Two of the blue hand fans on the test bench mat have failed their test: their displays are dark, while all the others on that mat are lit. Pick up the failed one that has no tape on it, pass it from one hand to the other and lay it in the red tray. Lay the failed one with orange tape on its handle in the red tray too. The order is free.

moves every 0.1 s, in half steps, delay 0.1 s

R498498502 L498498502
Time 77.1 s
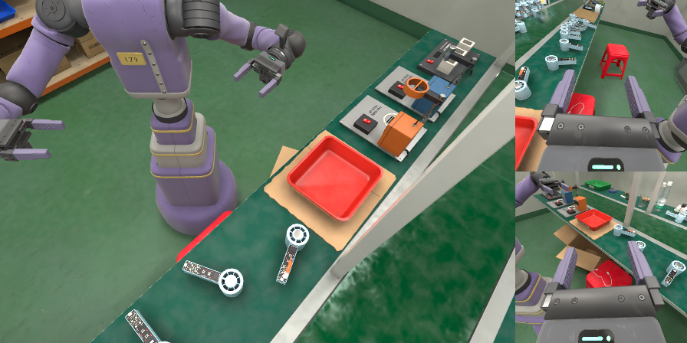C559 R404614336600507506507486401068e351635384 L495622383438507422422495562068e494641462

R498502502 L498502502
R500508502e500508498 L498508502e501514494
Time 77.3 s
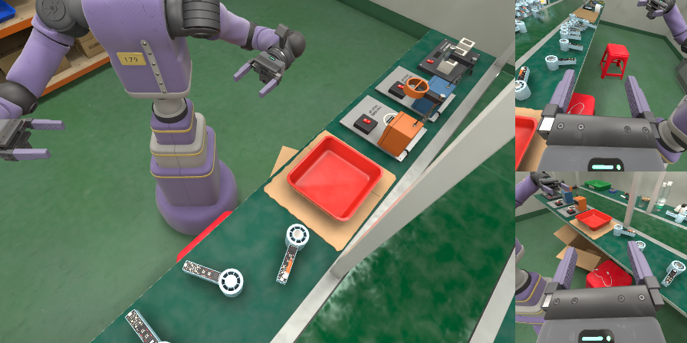C559 R404614336600507506507486401068e351635384 L494623383438507422422495562068e494641462

R500518502e499518496 L500516502e501528490
R498526502e497526496 L500524502e498536488
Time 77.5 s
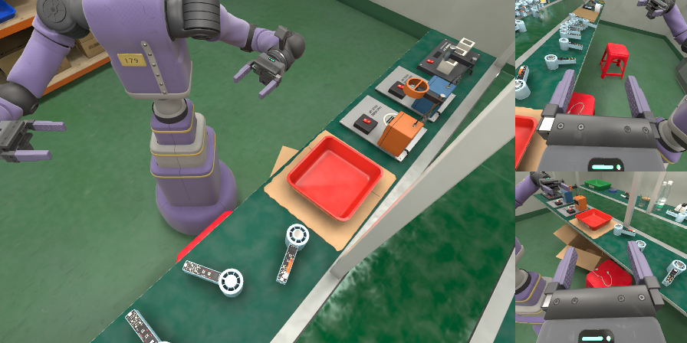C559 R404616336600507506507486401068e351635384 L494624383438507422422495562068e494643462

R498532502e497534496 L498532502e497542490
R498540502e497542496 L498540502e497546490
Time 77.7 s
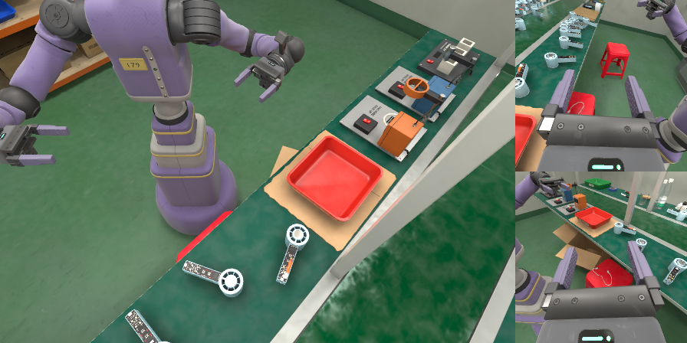C559 R404619336600507506507486401068e351638384 L495627383438507422422495562068e493647461

R498546502e498546498 L500548502e494550489
R500550502e498546500 L500550502e492550489
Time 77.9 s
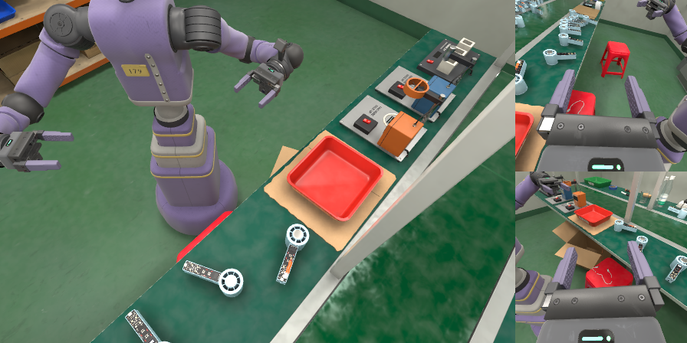C559 R404624336600507506507486401068e350643383 L495633383438507422422495562068e493652460

R500548502e498544498 L498546502e495546491
R499542504e499544496 L498542502e499542492
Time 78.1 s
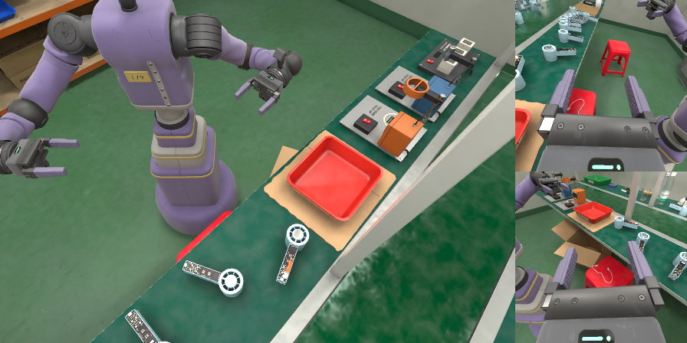C559 R404630336600507506507486401068e350648384 L495638383438507422421495562068e491658459

R499538504e499542496 L498538502e501542492
R500538502e499542496 L500538502e499542492
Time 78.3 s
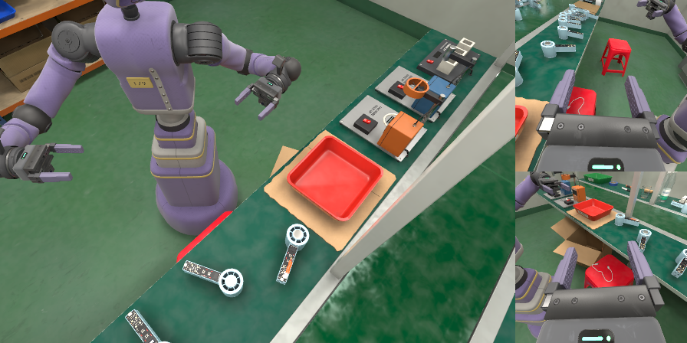C559 R404635336600507506507486401068e350654384 L494643383438507422422495562068e491663459

R500536502e499540494 L500538502e501540492
R498538502e497542496 L498538502e499542492
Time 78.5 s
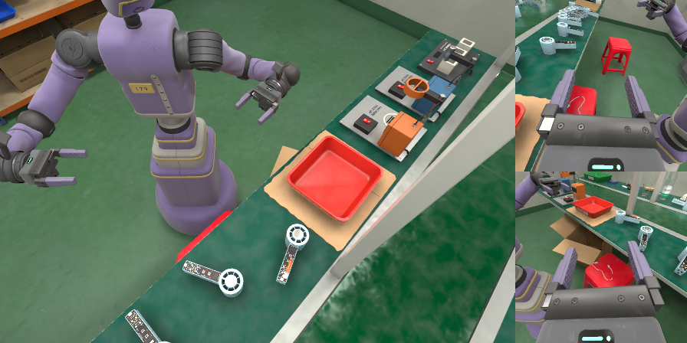C559 R404639336600507506507486401068e349658383 L495648383438507422422495562068e490667458

R498538502502500500500e497542496 L498538502e501542492
R498540502e497542496 L500540502502500500500e501542492
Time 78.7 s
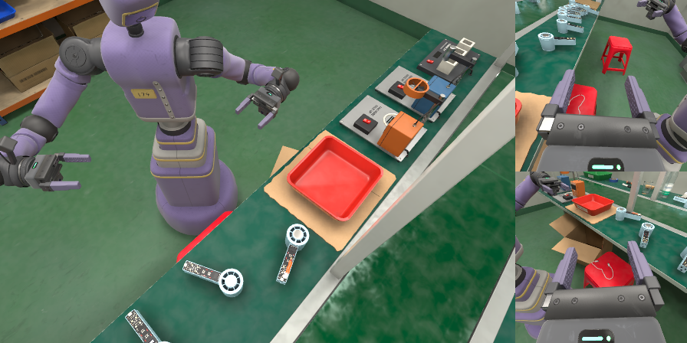C559 R404644336600507506507486401068e349663383 L494652383438507422422495562068e490672457

R500542502e499544496 L500542502e499542492
R500540502e499544496 L498538500e499542492
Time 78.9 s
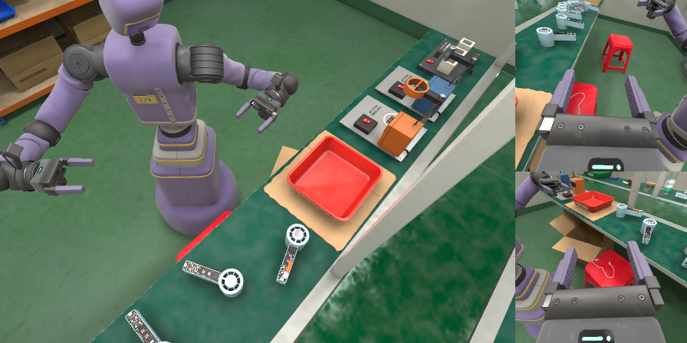C559 R404649336600507506507487401068e348668383 L495657383438508422422494562068e489677457

R498538502e497542496 L498538500e497542492
R498536502e497540496 L500538502e497540494
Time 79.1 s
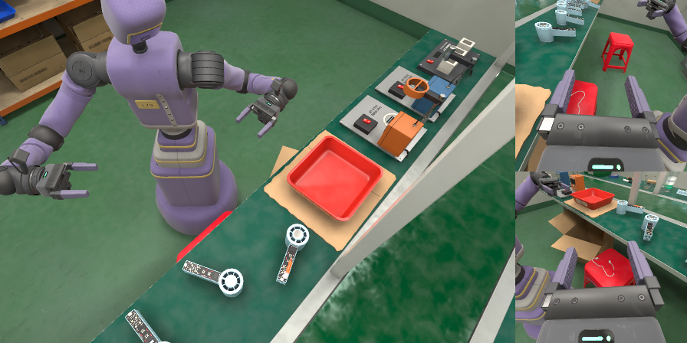C559 R404653336600507506507487401068e348673383 L494661383438508422422494562068e489682456

R500536502e499540494 L501536504e499538494
R500536502e499542494 L498536502e499540494
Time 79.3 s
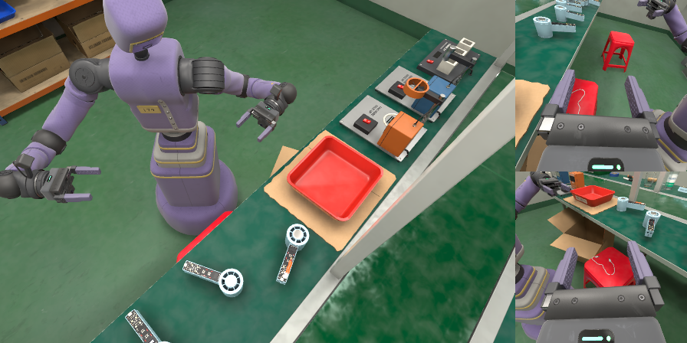C559 R404658336600507506507487401068e347677383 L495666383438508422421494562068e488686455

R498538502e497544496 L498538502e499542492
R498542502e497544496 L500542502e497542492
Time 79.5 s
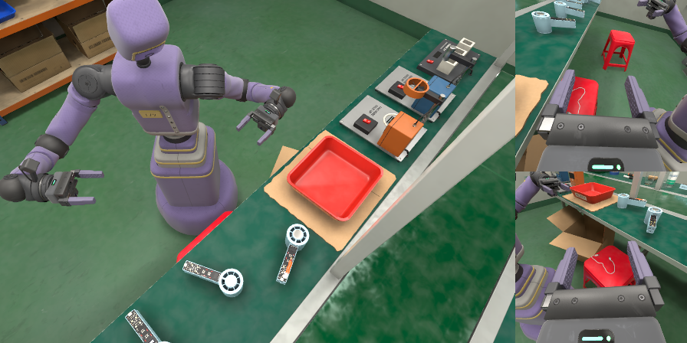C559 R404662336600507506507487401068e347682382 L494670383438508422421494562068e488691455

R501540504e497544496 L500540502e497542492
R501538504e497544494 L500538502e497542492
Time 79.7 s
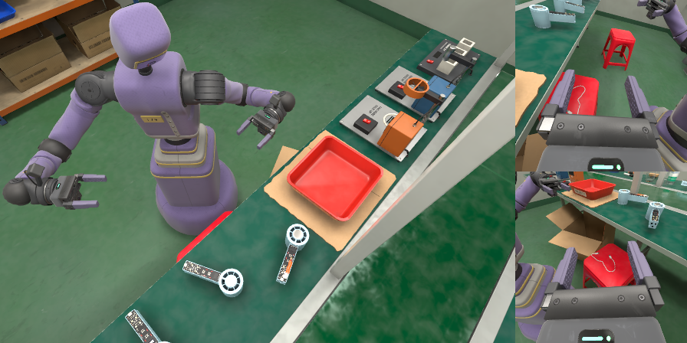C559 R404667336600507506507487401068e347687382 L495675383438508422422494562068e487695454

R500538502e497544494 L498540502e497542492
R498538502e497544494 L498540502e497542492
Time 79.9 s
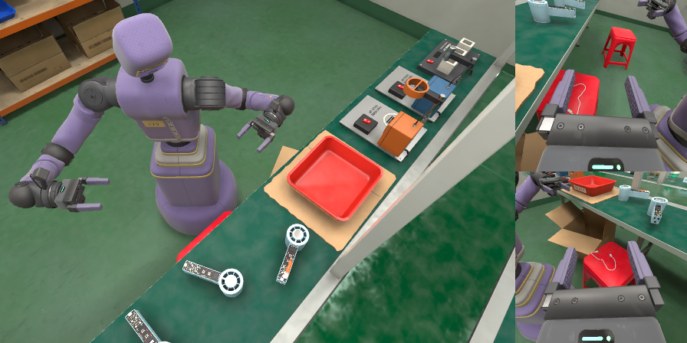C559 R404671336600507506507487401068e346692382 L495679383438508422421494562068e487700454

R498538502e497544496 L500538502e497544490
R501536504e497542494 L500536502498500500500e499542490
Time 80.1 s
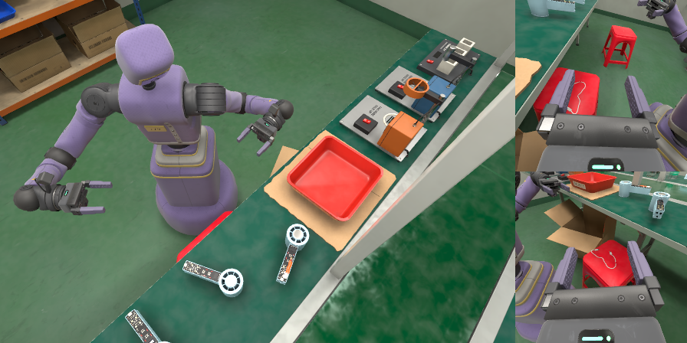C559 R404676336600507506507487401068e345697381 L494684383438508422422494562068e486705453

R501530504498500500500e497540492 L498532502e501540492
R499522504e499534490 L498522502e503534492
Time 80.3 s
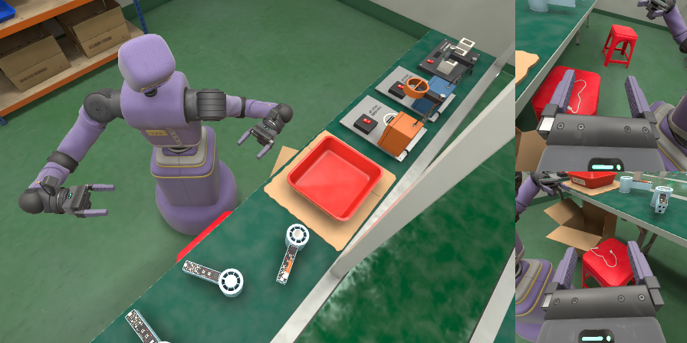C559 R404680336600507506507486401068e345702381 L494688383438507422421495562068e486710452

R498512502e499520494 L500512502e503522492
R500504502 L501506504e501512494
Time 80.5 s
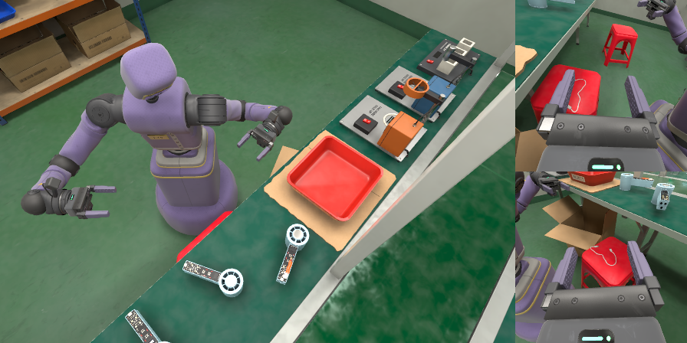C559 R404682336600507506507486401068e344706380 L494690383438507422422495562068e486714451

hold
hold
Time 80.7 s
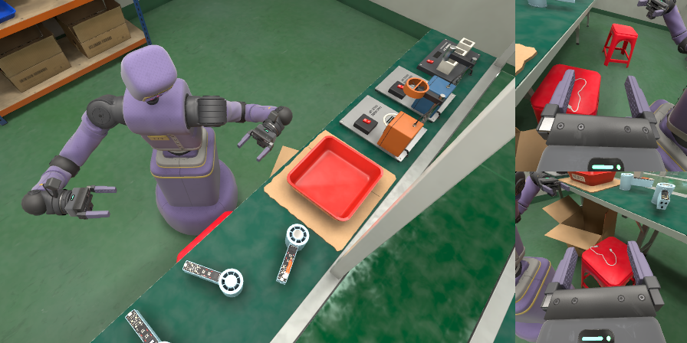C559 R404682336600507506507486401068e344707380 L494691383438507422421495562068e486715451

hold
R526496484503506504500 L500486470507504493500
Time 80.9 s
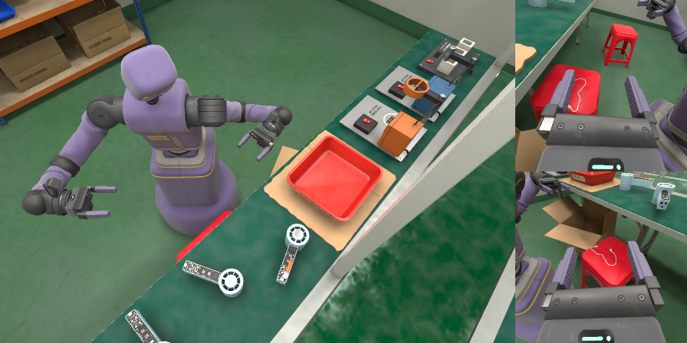C559 R404682336600507506507486401068e344707380 L494691383438507422422495562068e486715451

R555490464505512507500 L499472437514508486500
R574488449505514509500 L501466421520510483500
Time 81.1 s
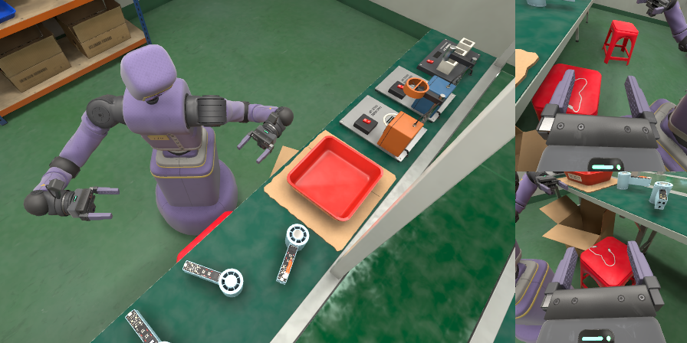C559 R408681333600509503504487401068e345706379 L494688379437513424423495563068e489714450

R581486444506516511500 L502460415523508480500
R583484444508518511500 L500454417525508476500
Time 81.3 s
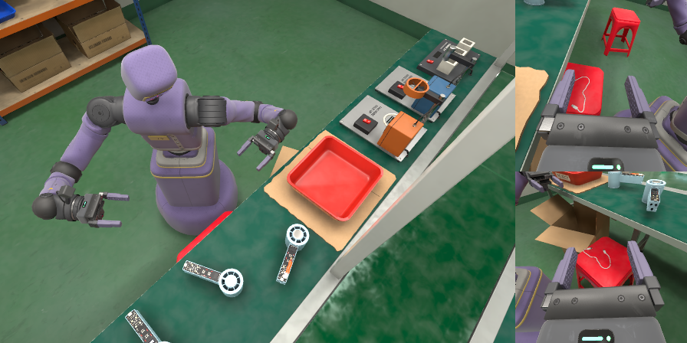C559 R417680327599513498500490401068e349705373 L495685369435523428425495566068e501708445

R583484442508518511500 L499450423527508476500
R583484442506518513500 L498448430527506476500
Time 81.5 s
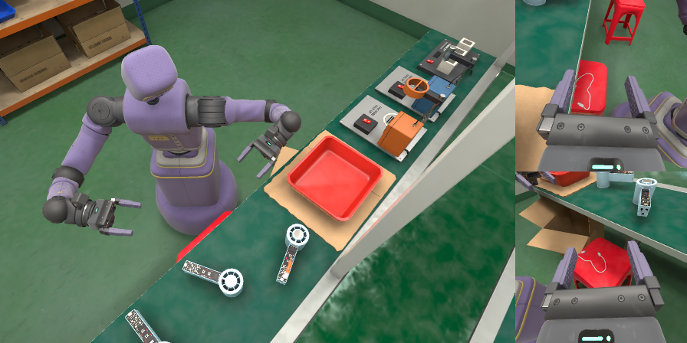C559 R426679320598517493494493400068e354701366 L495679360435537433427495568068e514699438

R583484442506520513500 L497448434527506476500
R581484444508520511500 L497446440527504476500
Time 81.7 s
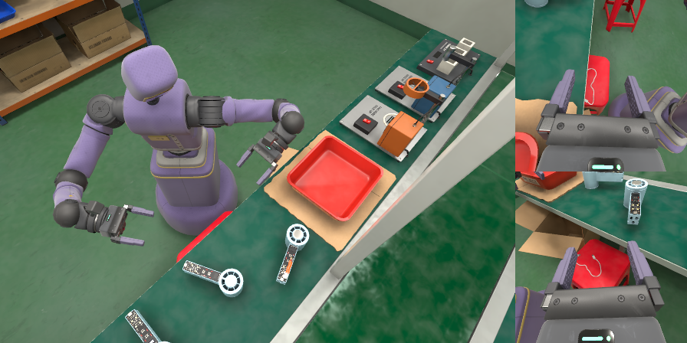C559 R436677314596523487488495401068e361697360 L495674352437549440429494570068e522687428

R581484444508518511500 L498446446525504476500
R579484444506518511500 L499446452525504474500
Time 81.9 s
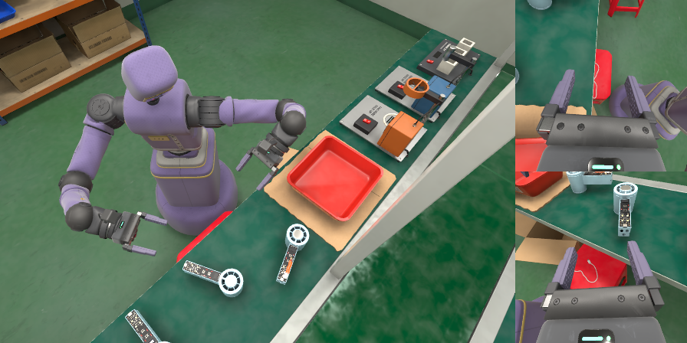C559 R445676307594528481481497402068e368692355 L495668345441561447429493570068e525677417

R575484447506518511500 L500444456527504474500
R564486454505516509500 L498444460527504476500
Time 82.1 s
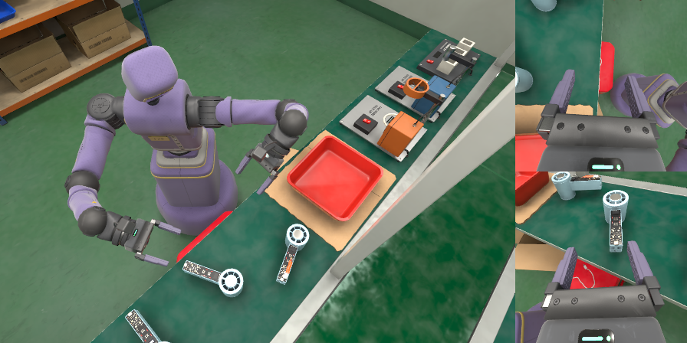C559 R454674300592532476475499403068e377686352 L495662340447572455430492571068e525667407

R550488467503512508500 L497446462525504476500
R528492484501508504500 L497454468521502479500
